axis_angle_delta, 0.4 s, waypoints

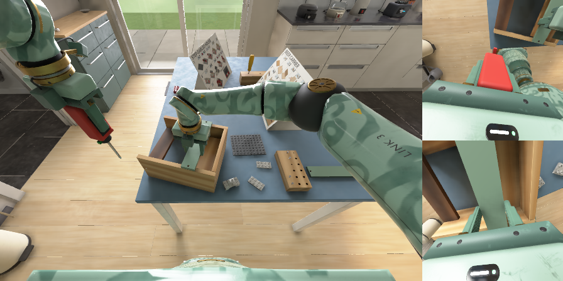R 475 61 160, 1 -1 -100, -25 -97 1, 49. L 403 280 365, 1 0 -100, -28 -96 -1, 42. Base. Head 0 50. Camera 130 0 629, 64 0 -77, 0 -100 0

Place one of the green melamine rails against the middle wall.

right position: 0.0 -0.1 -0.3; gripper: 6.4
left position: 0.0 0.0 0.1; gripper: 3.2
base: 0.0 0.0 0.0
